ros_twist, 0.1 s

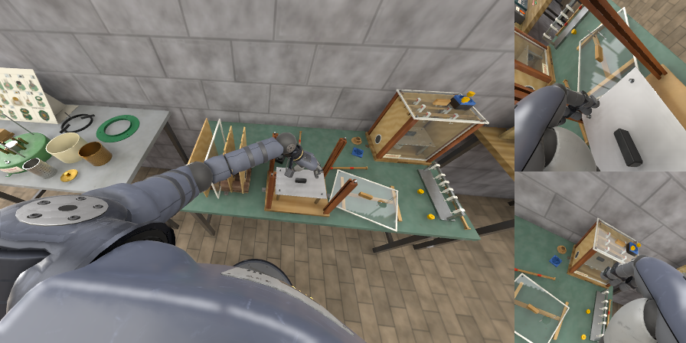R 497 -355 1382, 0 0 -100, 100 0 0, 96, tips 15 -12 123, 21 106 124, 4 106 125, -13 107 122, -28 104 102. L 566 -19 898, 12 4 -99, -26 97 0, 96, tips 15 13 123, 21 -106 124, 4 -105 126, -12 -105 122, -28 -101 104. Base. Head 21 56. Camera 116 25 1528, 52 20 -83, 36 -93 0

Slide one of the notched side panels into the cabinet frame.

right_twist: {linear: {x: 0.000, y: 0.000, z: 0.000}, angular: {x: 0.00, y: 0.00, z: 0.00}}
right_gripper: {position: 0.096}
right_thumb: {thumb_x: 0.000, thumb_y: 0.000, thumb_z: 0.000}
right_index: {index_x: 0.000, index_y: 0.000, index_z: 0.000}
right_middle: {middle_x: 0.000, middle_y: 0.000, middle_z: 0.000}
right_ring: {ring_x: 0.000, ring_y: 0.000, ring_z: 0.000}
right_little: {little_x: 0.000, little_y: 0.000, little_z: 0.000}
left_twist: {linear: {x: 0.000, y: 0.000, z: 0.000}, angular: {x: 0.00, y: 0.00, z: 0.00}}
left_gripper: {position: 0.096}
left_thumb: {thumb_x: 0.000, thumb_y: 0.000, thumb_z: 0.000}
left_index: {index_x: 0.000, index_y: 0.000, index_z: 0.000}
left_middle: {middle_x: 0.000, middle_y: 0.000, middle_z: 0.000}
left_ring: {ring_x: 0.000, ring_y: 0.000, ring_z: 0.000}
left_little: {little_x: 0.000, little_y: 0.000, little_z: 0.000}
cmd_vel: {linear: {x: 0.000, y: 0.000}, angular: {z: 0.00}}
head: {pan: 0.00, tilt: 0.00}
